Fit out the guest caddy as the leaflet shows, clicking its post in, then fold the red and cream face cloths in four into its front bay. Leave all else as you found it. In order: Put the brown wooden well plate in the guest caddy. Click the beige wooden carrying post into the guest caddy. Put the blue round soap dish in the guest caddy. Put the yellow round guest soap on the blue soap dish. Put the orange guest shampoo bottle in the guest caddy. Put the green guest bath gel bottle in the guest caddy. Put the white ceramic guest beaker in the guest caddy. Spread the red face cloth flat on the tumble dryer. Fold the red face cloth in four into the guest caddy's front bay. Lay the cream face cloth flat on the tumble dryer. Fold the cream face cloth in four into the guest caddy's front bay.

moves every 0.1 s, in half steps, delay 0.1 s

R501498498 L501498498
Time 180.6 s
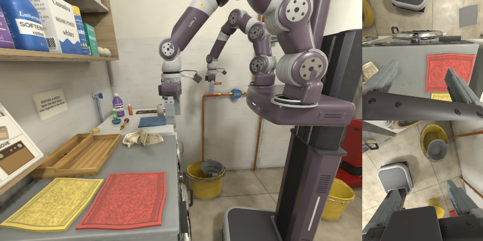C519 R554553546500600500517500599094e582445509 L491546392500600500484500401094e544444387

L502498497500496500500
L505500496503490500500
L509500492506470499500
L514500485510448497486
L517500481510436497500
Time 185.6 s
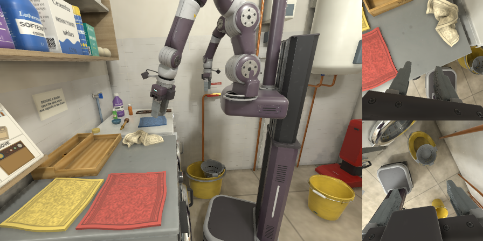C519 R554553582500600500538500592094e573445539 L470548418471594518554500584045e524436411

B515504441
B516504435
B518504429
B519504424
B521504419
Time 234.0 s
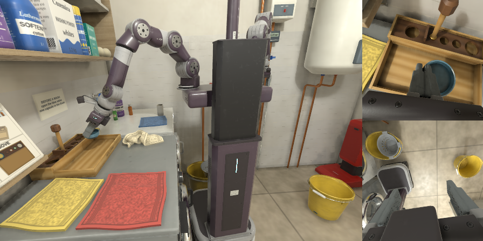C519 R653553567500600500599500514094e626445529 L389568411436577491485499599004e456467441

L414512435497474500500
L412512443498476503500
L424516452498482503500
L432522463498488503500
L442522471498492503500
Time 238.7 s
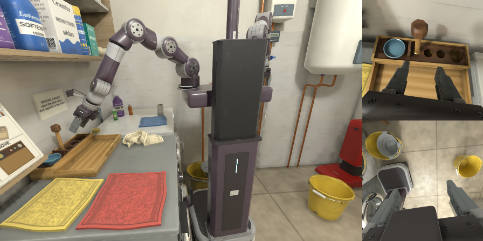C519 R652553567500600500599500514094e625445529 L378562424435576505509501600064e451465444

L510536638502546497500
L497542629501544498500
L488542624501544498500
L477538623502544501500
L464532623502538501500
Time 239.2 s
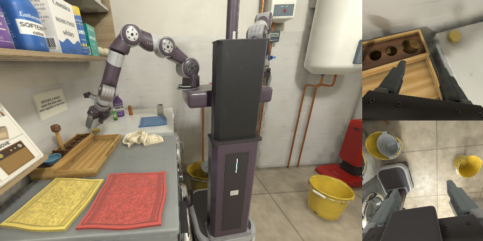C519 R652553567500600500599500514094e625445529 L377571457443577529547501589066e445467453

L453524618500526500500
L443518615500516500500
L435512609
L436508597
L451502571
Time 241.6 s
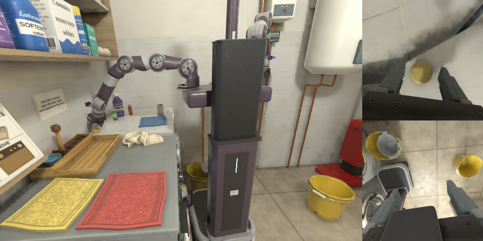C519 R652553567500600500599500514094e626445529 L351592499449577539561500579066e428498479

L495508504
L497500500502498501460
L500498500502498501460
L500498500500500500460
L500498500500500500490
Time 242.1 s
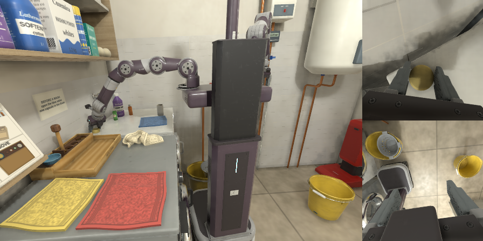C519 R652553567500600500599500514094e626445529 L349595501449576539560500580045e428503480

L500498500500500500490
L503498500500500500490
hold
hold
hold
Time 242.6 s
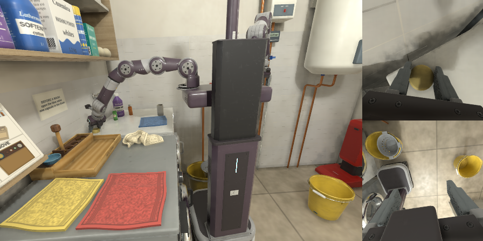C519 R652553567500600500599500514094e626445529 L349595501449576539561500580045e428503480

L501486498
L501470496
L505448481499494502500
L510434460500488500500
L519424432500480500500
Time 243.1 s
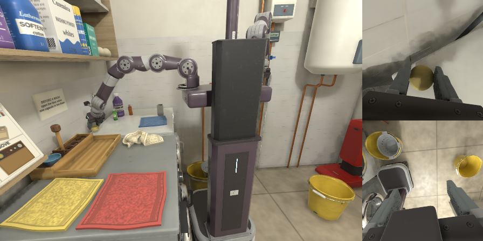C519 R652553567500600500599500514094e625445529 L349588498447576537558501581045e429497479

L525420408500474500500
L531434393500472497500
L536454387500472497500
L539474383501472498500
L542488379500472500500
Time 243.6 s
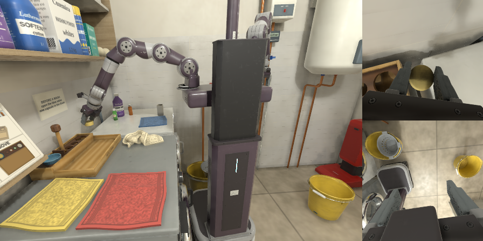C519 R652553567500600500599500514094e625445529 L357572473440576525538500592045e435478469

L544500380498472499500
L545506381498472499500
L546510377500470500500
L546512374500468500500
L540512372498468499500
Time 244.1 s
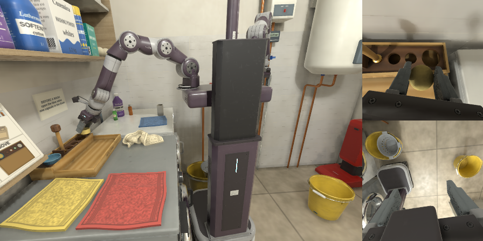C519 R652553567500600500599500514094e626445529 L369574438435576508511499599045e443475451

L534506373498470499500
L522496376498472499500
L507490379500472500500
L477486385499472502500
L450488394497472500500
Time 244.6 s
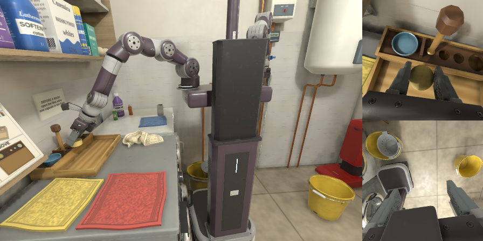C519 R652553567500600500599500514094e626445529 L372573407436577492486499599045e447479439

L425506430497482500500
L410522469498492503500
L426522491
L454512498
L477502500
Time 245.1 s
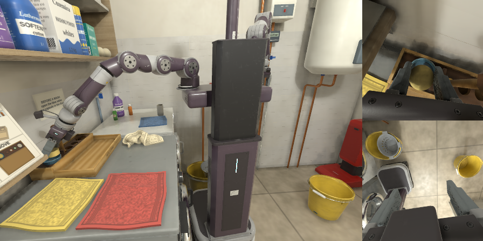C519 R652553567500600500599500514094e626445529 L356578397438577486478500598045e441497438

hold
hold
hold
hold
hold
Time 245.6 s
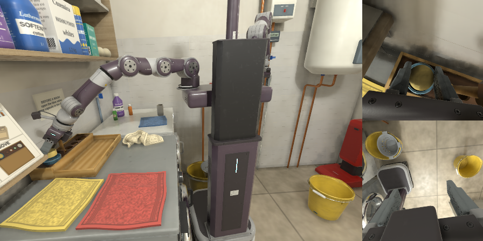C519 R652553567500600500599500514094e626445529 L355578397437576486478500598045e441499438

L500498503
hold
hold
hold
L500500503
L499502502
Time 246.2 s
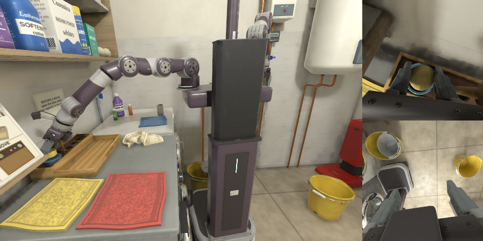C519 R652553567500600500599500514094e626445529 L354578397437576486478500598045e441499438

L500506500
L498510499497500500500
L498514499
L502518501
L502516501
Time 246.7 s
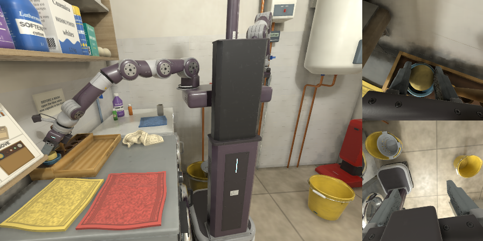C519 R652553567500600500599500514094e626445529 L354582397437576485478501598045e440504438

L502512501
hold
L502504501
hold
hold
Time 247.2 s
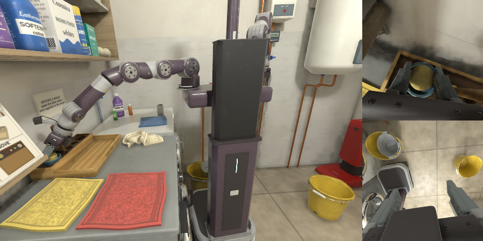C519 R652553567500600500599500514094e626445529 L354583397437576485478500598045e440505438

L502500501500500500510
L502498501500500500508
L502498504
L503496502
L508486503
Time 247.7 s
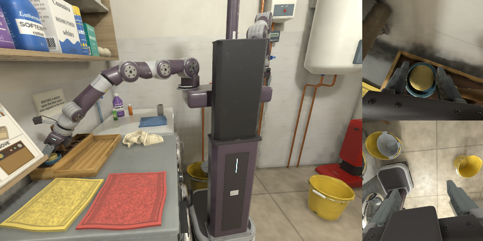C519 R652553567500600500599500514094e626445529 L354583397437576485478500598053e440505438

L516472505
L528450509498502499500
L542438512495508496500
L554434518484528491500
L563444526475546483500
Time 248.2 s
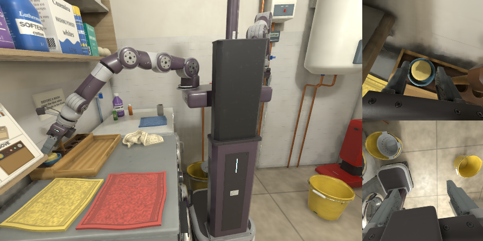C519 R652553567500600500599500514094e625445529 L360573399437576486482504598053e442491438

L568454529470556480500
L570458531470560480500
L571462532469560481500
L570462533469560481500
L567466538472558484500
